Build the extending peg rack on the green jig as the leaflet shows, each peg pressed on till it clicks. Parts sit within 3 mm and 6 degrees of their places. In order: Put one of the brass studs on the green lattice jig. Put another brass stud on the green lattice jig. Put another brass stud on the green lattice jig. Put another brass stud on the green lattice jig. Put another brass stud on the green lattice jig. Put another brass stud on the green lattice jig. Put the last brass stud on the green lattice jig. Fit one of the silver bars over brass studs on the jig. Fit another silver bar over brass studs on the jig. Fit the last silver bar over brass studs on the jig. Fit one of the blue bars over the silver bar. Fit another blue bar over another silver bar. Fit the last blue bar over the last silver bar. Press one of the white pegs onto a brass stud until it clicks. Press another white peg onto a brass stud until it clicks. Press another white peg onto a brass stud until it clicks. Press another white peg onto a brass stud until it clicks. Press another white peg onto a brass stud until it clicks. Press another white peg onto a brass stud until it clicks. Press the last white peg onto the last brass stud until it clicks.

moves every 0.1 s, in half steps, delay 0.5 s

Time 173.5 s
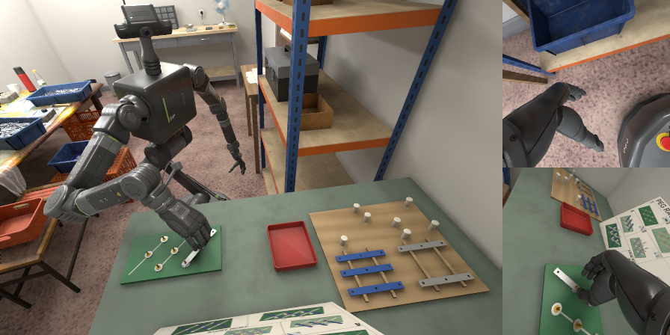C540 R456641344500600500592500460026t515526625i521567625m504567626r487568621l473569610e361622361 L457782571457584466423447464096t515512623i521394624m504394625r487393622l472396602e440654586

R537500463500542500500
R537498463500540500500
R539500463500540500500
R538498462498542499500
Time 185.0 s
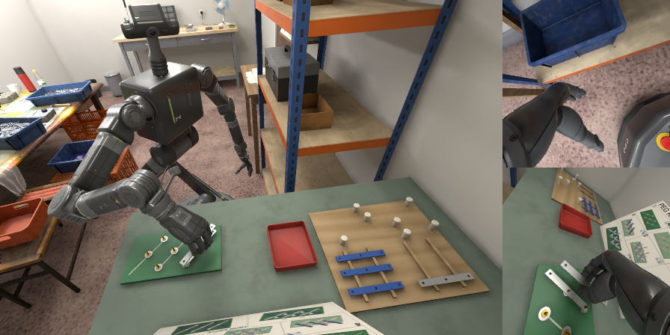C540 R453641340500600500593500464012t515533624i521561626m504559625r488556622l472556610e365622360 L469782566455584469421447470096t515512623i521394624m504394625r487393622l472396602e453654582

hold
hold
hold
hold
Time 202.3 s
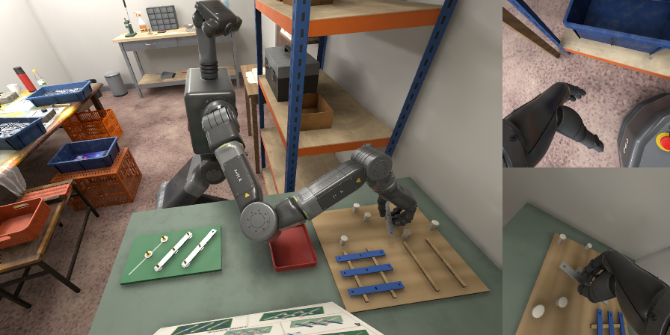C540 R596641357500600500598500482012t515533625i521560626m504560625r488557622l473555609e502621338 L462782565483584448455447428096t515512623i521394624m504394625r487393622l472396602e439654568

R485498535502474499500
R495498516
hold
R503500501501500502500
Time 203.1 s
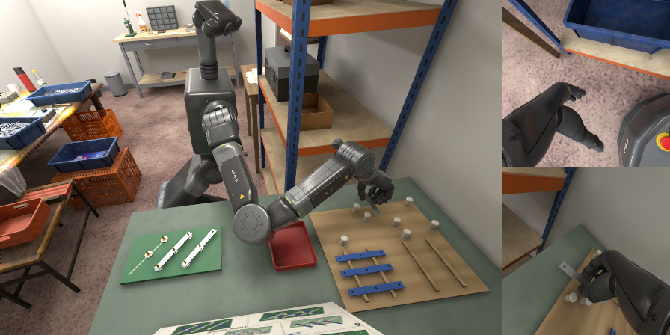C540 R587641375500600500596500528012t515533625i521560626m504560625r488557622l473555609e498621337 L462782565483584448455447428096t515512623i521394624m504394625r487393622l472396602e439654568

hold
R503500501
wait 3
B498501497
B491502489
B481504477
B471506464
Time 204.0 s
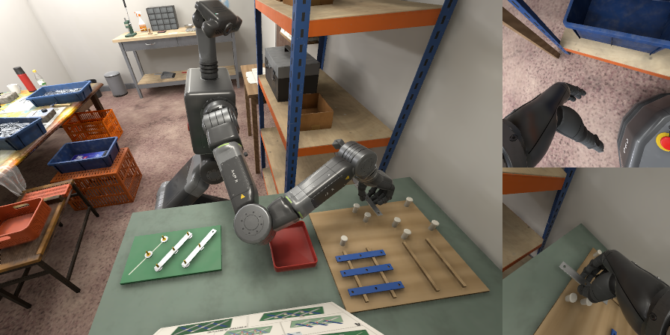C540 R587641375500600500596500528012t515533625i521560626m504560625r488557622l473555609e499621337 L462782565483584448455447428096t515512623i521394624m504394625r487393622l472396602e439654568

R493494499499500498500 B461509452
B454511443
B447513434
R498496504 B443515428
B438517422
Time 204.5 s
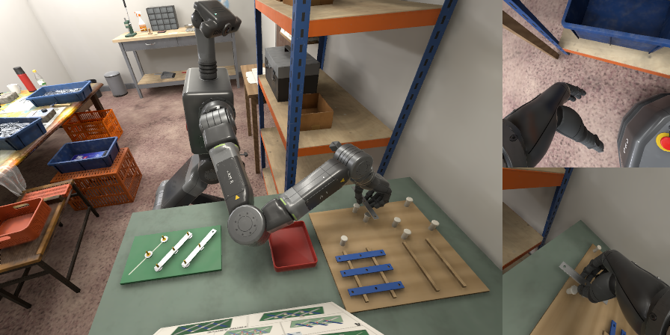C540 R582642371499600500597501525012t515533625i521560626m504560625r488557622l473555609e491621336 L462782565481584449453446430096t515512623i521394624m504394625r487393622l472396602e439654568

B436517420
B436517420
B437517421
B441516425
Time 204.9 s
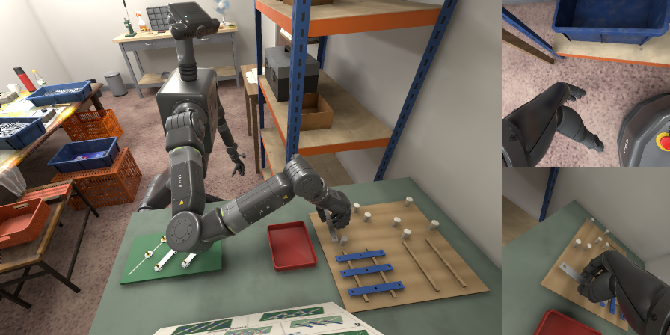C540 R552642356500600500599500512012t515533625i521560626m504560625r488557622l473555609e452621333 L459782564474584452444447437096t515512623i521394624m504394625r487393622l472396602e437654571

B444515430
B450513438
B458510448
B467508458
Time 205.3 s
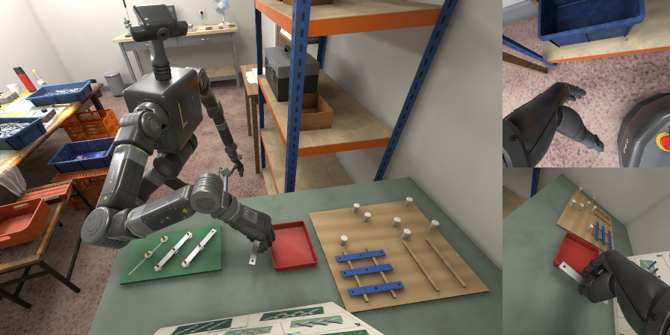C540 R492641339500600500599500487012t515533625i521560626m504560625r488557622l473555609e396621340 L455782563463584460430447453096t515512623i521394624m504394625r487393622l472396602e436654575

B476506469
B486503483
hold
hold
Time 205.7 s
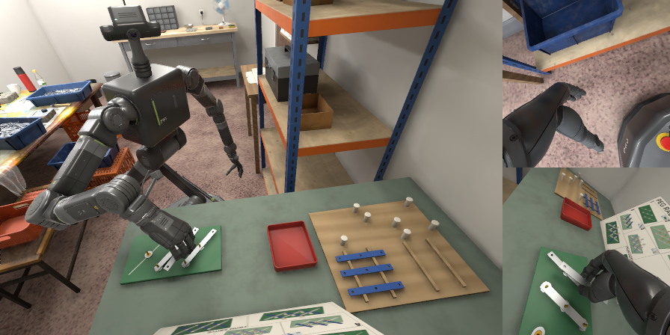C540 R442641337500600500594500467012t515533625i521560626m504560625r488557622l473555609e348621358 L451782564456584468422447468096t515512623i521394624m504394625r487393622l472396602e435654579

hold
hold
hold
hold
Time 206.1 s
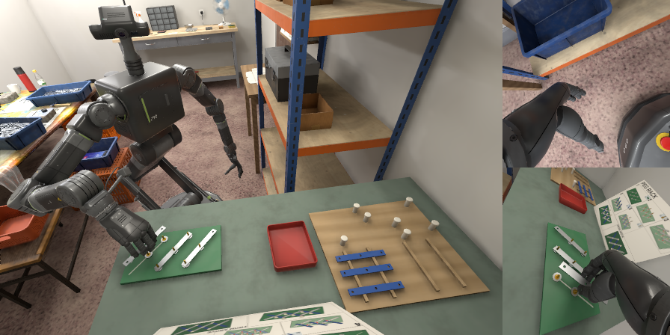C540 R420641339500600500591500458012t515533625i521560626m504560625r488557622l473555609e328621369 L450782565453584472419447475096t515512623i521394624m504394625r487393622l472396602e436654581

hold
hold
R496514499500502500500
R490526498500504500500
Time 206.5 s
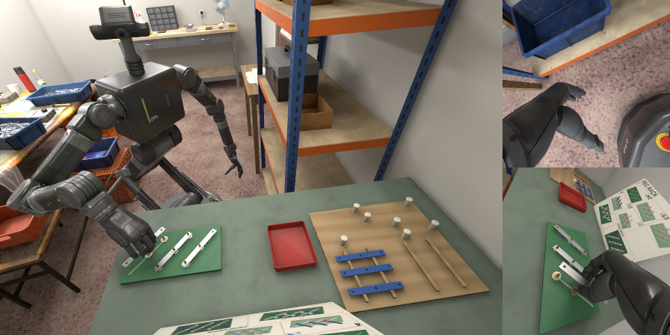C540 R419642339500600500591500458012t515533625i521560626m504560625r488557622l473555609e328621369 L450782564453584473419446476096t515512623i521394624m504394625r487393622l472396602e435654581

R490532498
R496524499500502500500
R500514500
R502506501
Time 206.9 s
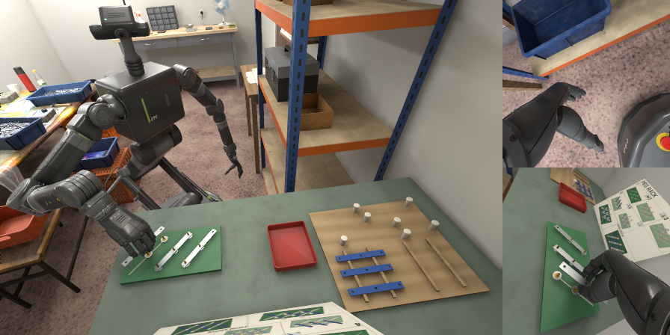C540 R419641339500600500591500458012t515533625i521560626m504560625r488557622l473555609e327621369 L450782565453584473419447476096t515512623i521394624m504394625r487393622l472396602e435654581

hold
hold
R503502499
R503504499
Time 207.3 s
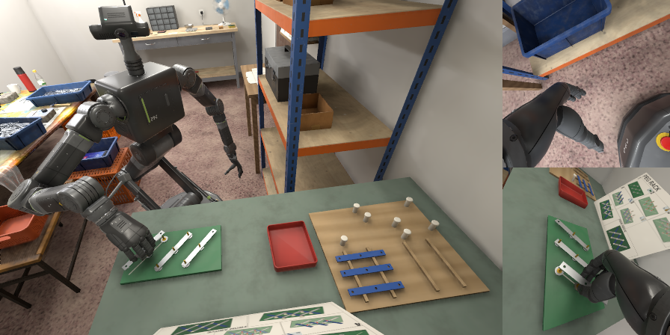C540 R417647339500600500590500456012t515533625i521560626m504560625r488557622l473555609e325623371 L450782565453584473419447476096t515512623i521394624m504394625r487393622l472396602e435654581

R503506499
R503506499
R502506501
R502506501
R502506501
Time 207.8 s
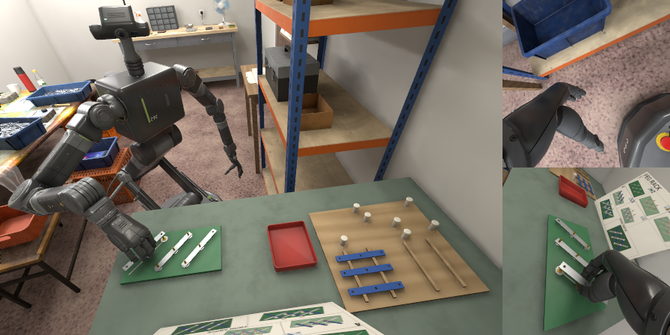C540 R417647339500600500590500456012t515533625i521560626m504560625r488557622l473555609e325624371 L450782565453584473419447476096t515512623i521394624m504394625r487393622l472396602e435654581

hold
R501502498
hold
hold
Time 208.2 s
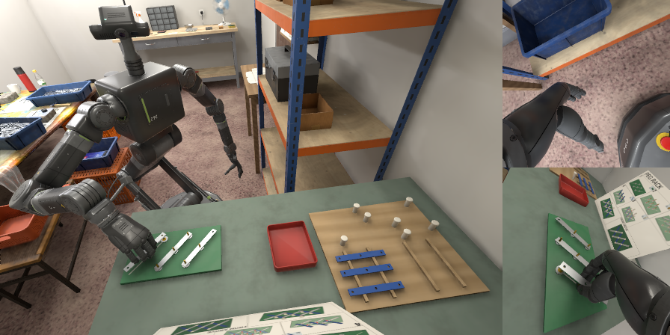C540 R417649339500600500590500456012t515533625i521560626m504560625r488557622l473555609e325624371 L450782565453584473419447476096t515512623i521394624m504394625r487393622l472396602e435654581

hold
R502504501
R502508501
R502512501
R502510501
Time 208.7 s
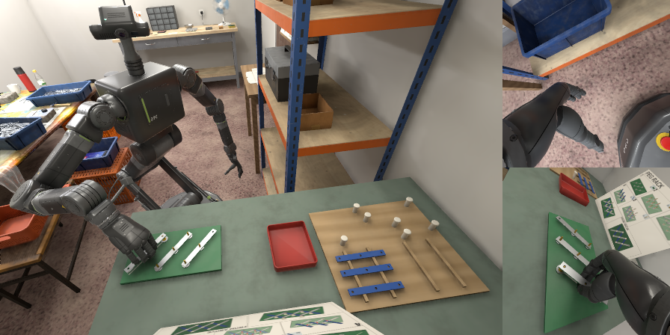C540 R417650339500600500590500456012t515533625i521560626m504560625r488557622l473555609e325625372 L450782565453584473419447476096t515512623i521394624m504394625r487393622l472396602e435654581

hold
hold
hold
Rt500506499i500496499m500500499r500499500
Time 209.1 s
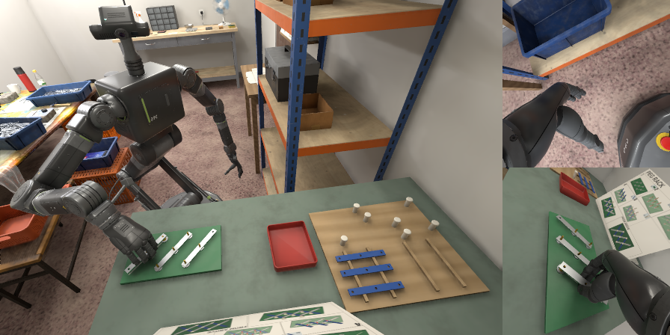C540 R417651339500600500590500456012t515533625i521560626m504560625r488557622l473555609e325625372 L450782565453584473419447476096t515512623i521394624m504394625r487393622l472396602e435654581

Rt500502500i500499500m500500499
Rt500499500i500501500m500501500r500501500l500501500
Ri500501500m500501501r500501500l500502500
Rt500498500i500502500m500502501r500502500l500503500
Rt500498499i500503499m500503500r500503500l500503500
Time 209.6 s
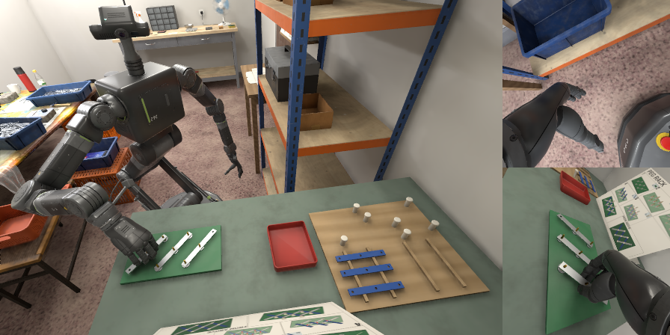C540 R417652339500600500590500456012t515533625i521560626m504560625r488557622l473555609e325626372 L450782565453584473419447476096t515512623i521394624m504394625r487393622l472396602e435654581

Rt500495500i500506500m500506500r500507500l500507500
Ri500505500r500509499l500509500
Rt500497500i500503500l500509500
Rt500500499
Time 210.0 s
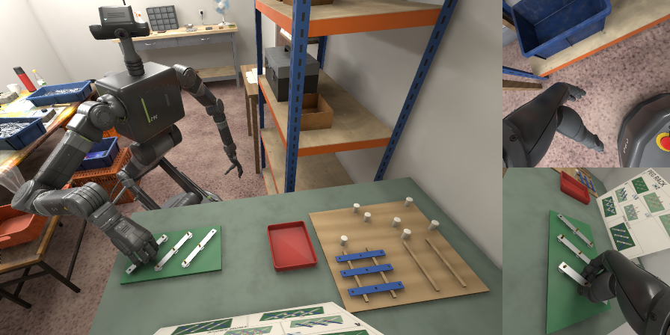C540 R417652339500600500590500456015t515531625i521561626m504560625r488558622l473556609e325626372 L450782565453584473419447476096t515512623i521394624m504394625r487393622l472396602e435654581

Ri500500499r500501500
hold
R501496498
R501480498
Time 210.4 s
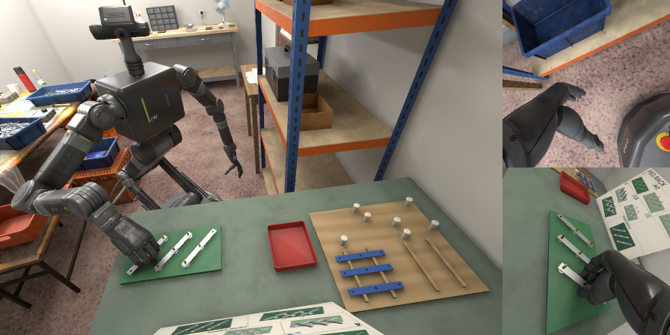C540 R417652339500600500590500456024t515527625i521567626m504566626r488564622l473564609e325626372 L450782565453584473419447476096t515512623i521394624m504394625r487393622l472396602e435654581

R503460499
R502446501
R502448501
R500464500
hold
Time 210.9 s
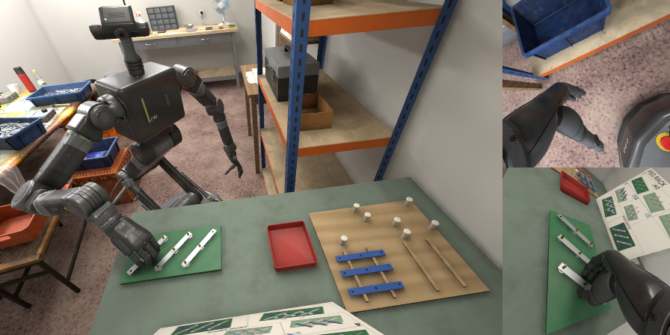C540 R417652339500600500590500456025t515527624i521567625m504567626r488568621l473569609e325626372 L450782565453584473419447476096t515512623i521394624m504394625r487393622l472396602e435654581

hold
R503500499
hold
hold
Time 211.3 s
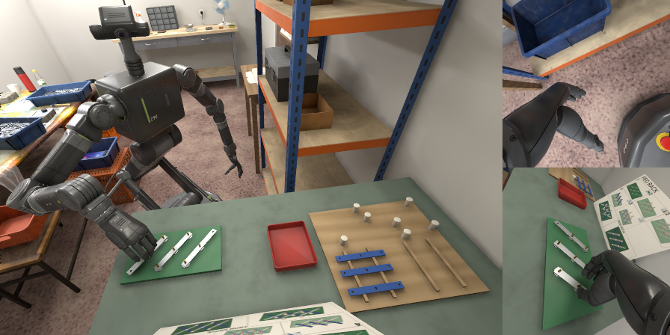C540 R417643339500600500590500456025t515527624i521567625m504567626r488568621l473569609e326622370 L450782565453584473419447476096t515512623i521394624m504394625r487393622l472396602e435654581

R502500479500518500500
R501498460500532500500
R500498444500544500500
R500498444500544500500
R500500444500544500500
R500500444500544500500
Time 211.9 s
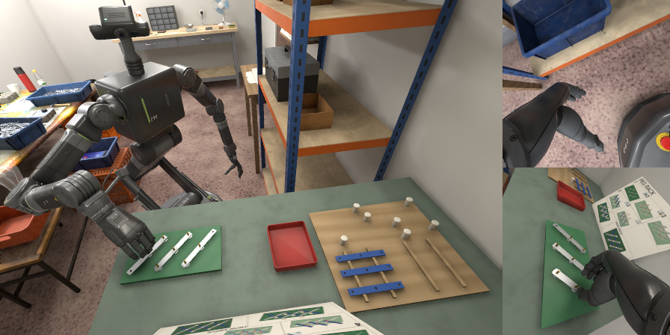C540 R417641339500600500590500456025t515527624i521567625m504567626r488568621l473569609e326621369 L450782565453584473419447476096t515512623i521394624m504394625r487393622l472396602e435654581

R500498444500544500500
R500498444499544502500
R500498444499544502500
R499498448497542501500
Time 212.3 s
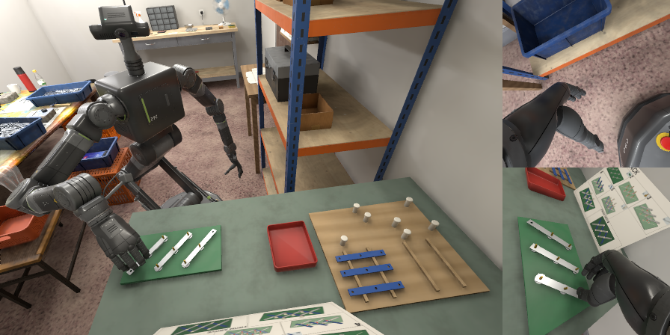C540 R417641330500600500577500436025t515527624i521567625m504567626r488568621l473569609e329621368 L450782565453584473419447476096t515512623i521394624m504394625r487393622l472396602e435654581

R500500466498528499500
hold
hold
hold
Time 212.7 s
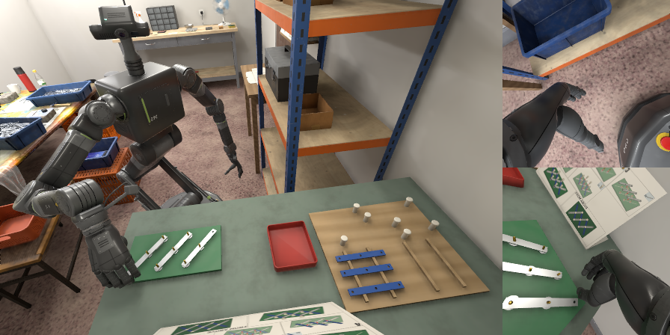C540 R417641320500600501555501417025t515527624i521567625m504567626r488568621l473569609e335621366 L450782565453584473419447476096t515512623i521394624m504394625r487393622l472396602e435654581

B501500501
B505498507
B514496519
B525493534
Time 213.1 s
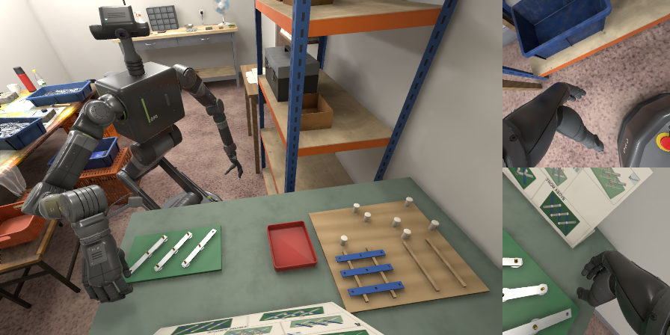C540 R416641312500600500538500408025t515527624i521567625m504567626r488568621l473569609e341622365 L450782565453584473419447476096t515512623i521394624m504394625r487393622l472396602e435654581

B536491549
B545489560
B551488567
B555488573
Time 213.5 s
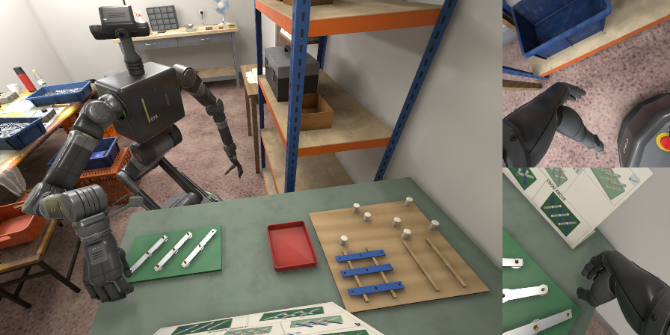C540 R418641313500600500539500408025t515527624i521567625m504567626r488568621l473569609e342622365 L450782565453584472419447475096t515512623i521394624m504394625r487393622l472396602e435654581

B557488577
B557488577
B555487575
B550488567
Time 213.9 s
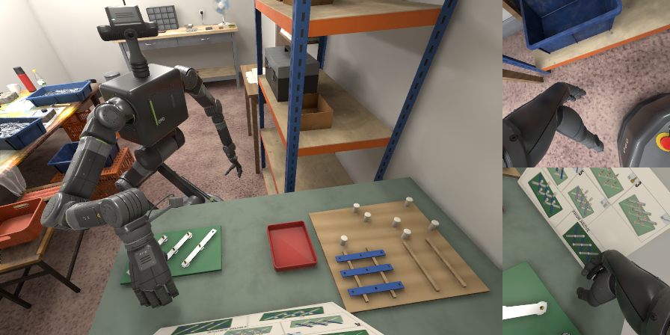C540 R445641310500600500548500412025t515527624i521567625m504567626r488568621l473569609e369623352 L450782564456584467422447467096t515512623i521394624m504394625r487393622l472396602e433654578

B543490557
B535492547
B524494534
B514496519
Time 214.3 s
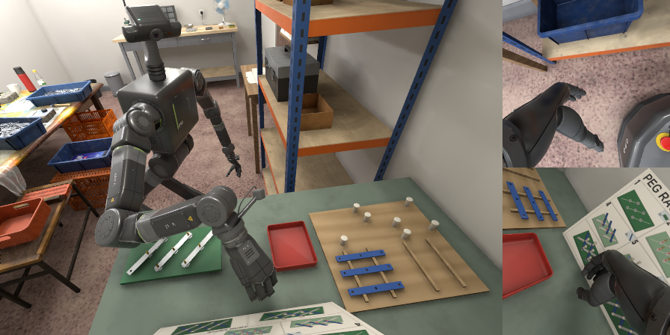C540 R499641313500600500566500425025t515527624i521567625m504567626r488568621l473569609e417622337 L451782562464584459431447451096t515512623i521394624m504394625r487393622l472396602e431654573

hold
hold
hold
hold
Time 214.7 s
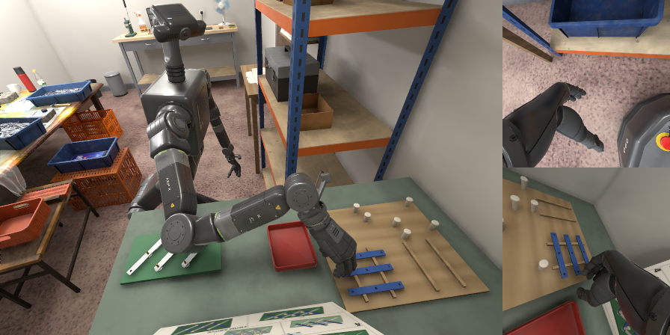C540 R550642326500600500580501439025t515527624i521567625m504567626r488568621l473569609e457622334 L452782561473584453443446438096t515512623i521394624m504394625r487393622l472396602e431654568

hold
R515500484500516500500
R524500469500532500500
R533498458500544500500
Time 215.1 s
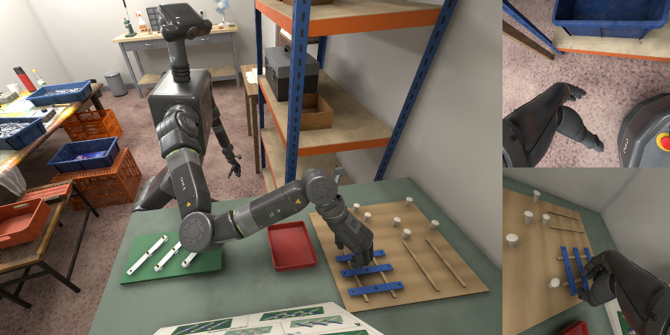C540 R558641330500600500582500442025t515527624i521567625m504567626r488568621l473569609e465622334 L452782561475584452444447436096t515512623i521394624m504394625r487393622l472396602e430654567

R535500456500544500500
R534498455498544501500
R532500456498546501500
R532498456498546501500
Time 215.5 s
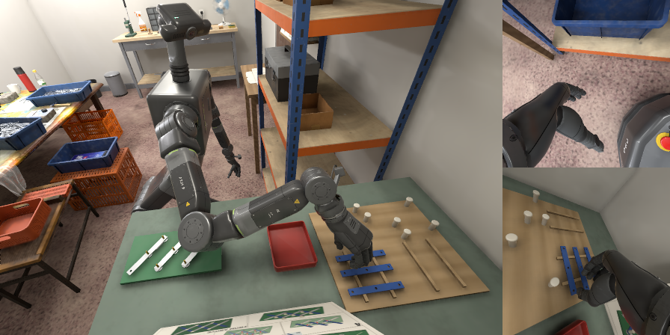C540 R558641329500600500580500440025t515527624i521567625m504567626r488568621l473569609e466622334 L452782561475584452444447436096t515512623i521394624m504394625r487393622l472396602e431654567

R532498456499544498500
R533498458499542498500
R528498461499538498500
R519498476498526501500
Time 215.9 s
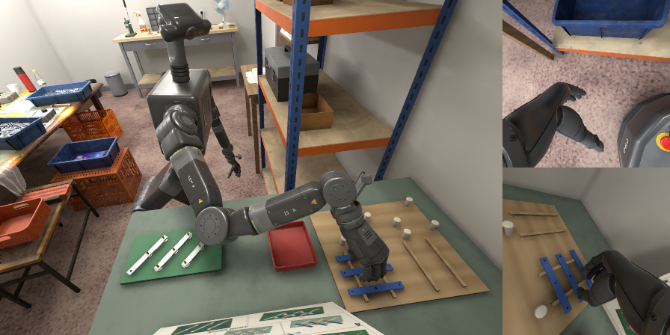C540 R564642320500600501560501420025t515527624i521567625m504567626r488568621l473569609e476622339 L452782561475584452444447436096t515512623i521394624m504394625r487393622l472396602e431654567

hold
hold
R498498501499500498500
hold
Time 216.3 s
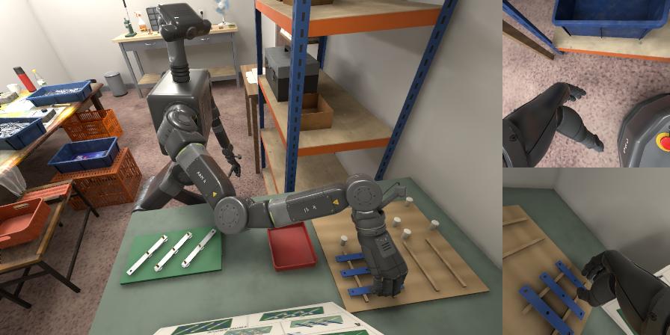C540 R570641312500600501534501406025t515527624i521567625m504567626r488568621l473569609e488619346 L452782561475584452444447436096t515512623i521394624m504394625r487393622l472396602e431654567

hold
hold
hold
hold
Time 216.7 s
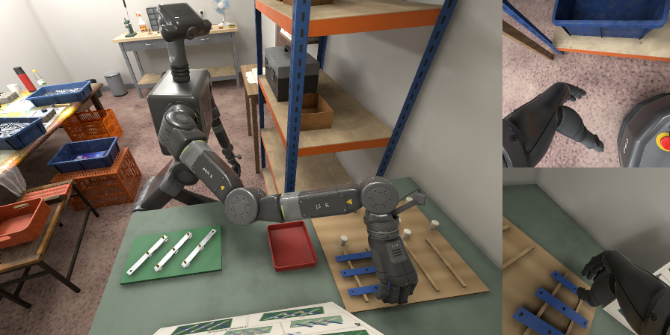C540 R573641309499600500523501403025t515527624i521567625m504567626r488568621l473569609e493616349 L452782561475584452444446436096t515512623i521394624m504394625r487393622l472396602e431654567

R497498500
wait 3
R502520506
R502540513
R502554513
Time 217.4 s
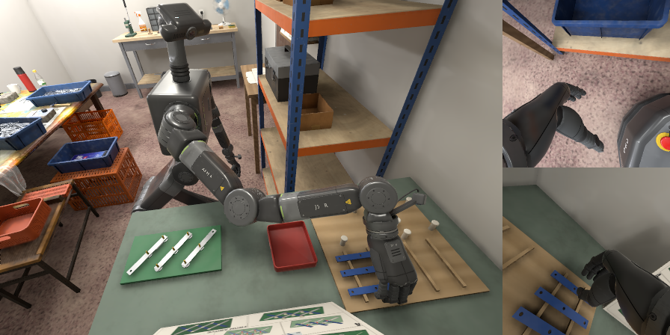C540 R573641309500600500523500403025t515527624i521567625m504567626r488568621l473569609e493616349 L452782561475584452444446436096t515512623i521394624m504394625r487393622l472396602e431654567

R502546506
R501538502
R501528502
R500516503
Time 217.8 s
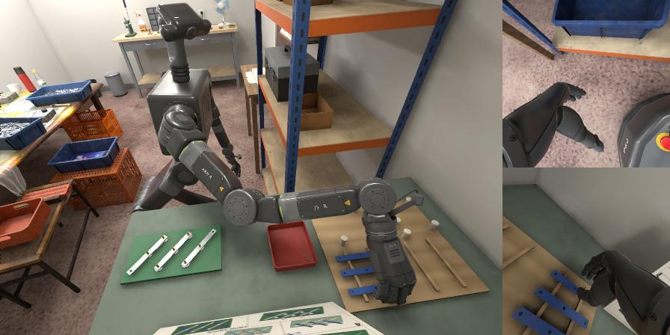C540 R572644309500600500523500403025t515527624i521567625m504567626r488568621l473569609e492617349 L452782561475584452444447436096t515512623i521394624m504394625r487393622l472396602e431654567

hold
hold
hold
R499500498
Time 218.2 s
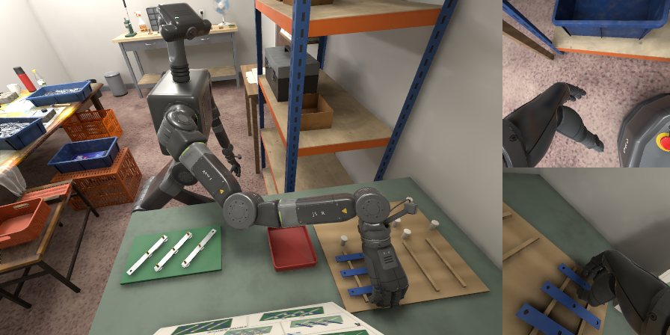C540 R573652310500600500523500403025t515527624i521567625m504567626r488568621l473569609e491621350 L452782561475584452444447436096t515512623i521394624m504394625r487393622l472396602e431654567

R497500500
hold
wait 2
Rt500502500i500498500m499497500r500498500l500498500
Rt500504500i500496500m500495500r500495500l500496500
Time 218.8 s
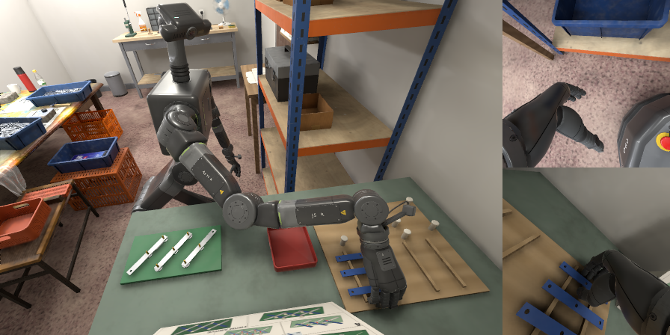C540 R573654310500600500523500403025t515527624i521567625m504567625r488568621l473569609e491622350 L452782561475584452444446436096t515512623i521394624m504394625r487393622l472396602e431654567

Rm500495500l500495500
R500500500t500504500i500496500m500495500r500495500l500496500
Rt500503500i500496500m500495500r500495500l500496500
Rt500504500i500496500m500495500r500495500l500496500
Rt499502500i500495500m500495500r500495500l500496500
Rt500501500i500499500m500499500r500495500l500495500
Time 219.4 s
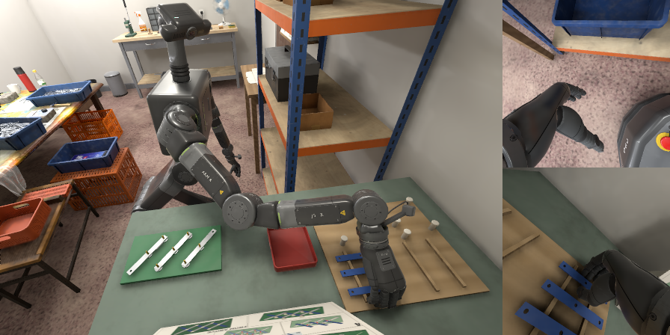C540 R572654310500600500523500403021t515528624i521566625m504564625r488566621l473567609e490622350 L452782561475584452444446436096t515512623i521394624m504394625r487393622l472396602e431654567

Rt500506498i500498499m500499499
Rt500508498
Rt500509498i500497499m500497499l500498500
R500494500i500496499
